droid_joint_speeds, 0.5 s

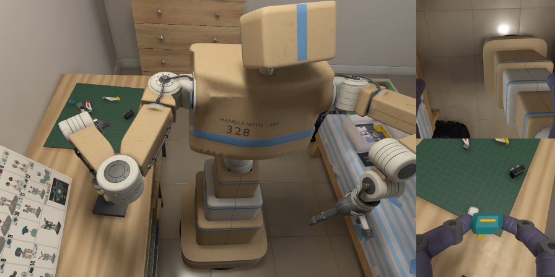R joints 88 12 92 136 51 12 9, -44 -549 998, -66 -12 -74, -29 95 10, 25, tips 0 -20 145, 0 21 146. L joints 114 32 -100 117 -84 19 -96, 346 221 1026, 0 0 -100, 0 -100 0, 126, tips 0 75 146, 0 -74 147. Torso joints 528. Base. Camera 615 -227 1784, -61 9 -79, 6 100 7

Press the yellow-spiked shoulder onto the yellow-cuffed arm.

[0.42, 0.30, -0.11, -0.63, 0.35, 0.90, -0.34, 0.92, 0.000, 0.000, 0.000, 0.000, 0.000, 0.000, 0.00, 0.00, 0.00, 0.00, 0.00, 0.00, 0.00, 0.00, 0.000, 0.000, 0.000, 0.000, 0.000, 0.000, 0.000, 0.000, 0.000, 0.000]
